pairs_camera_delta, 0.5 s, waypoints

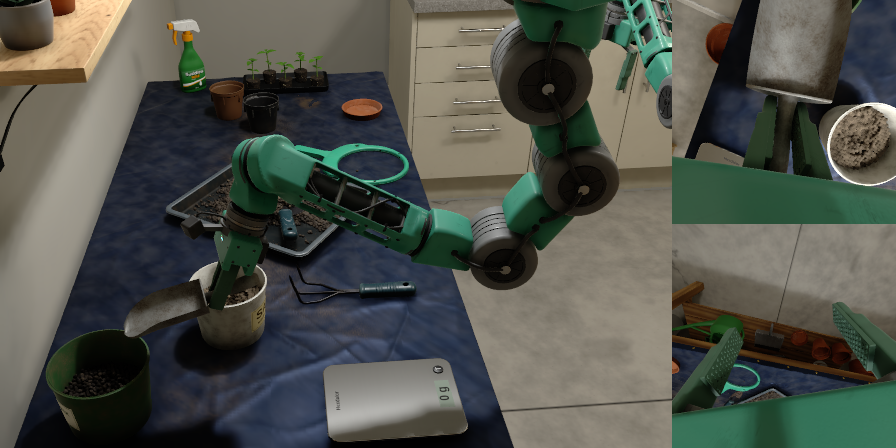R 610 -343 1710, -8 83 56, 54 50 -67, 104. L -191 127 1158, -37 88 30, -26 -40 88, 17. Base. Camera 913, -2 -84 -54

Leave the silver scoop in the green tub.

R: position x=+0 y=+0 z=+0 | L: position x=-60 y=-7 z=-22 rotation rx=+6.0 ry=+11.2 rz=-16.3 grip=-17 | base forward=+0 left=+0 turn_left=+0.0
